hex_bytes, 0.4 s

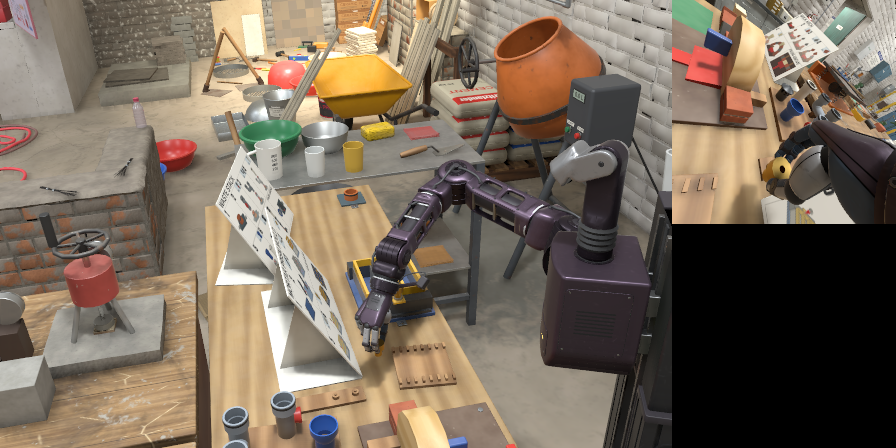R 40 912 1108, -1 100 0, -54 0 -84, 22, tips 12 21 104, 20 56 105, 6 57 105, -8 34 48, -18 34 44. Base. Camera 1031, -3 48 88, 100 6 0

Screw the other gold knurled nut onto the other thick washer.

6404A67CA80D8124EAE7380E80780080080080080080080080280D7F17FC80D7FA800800800
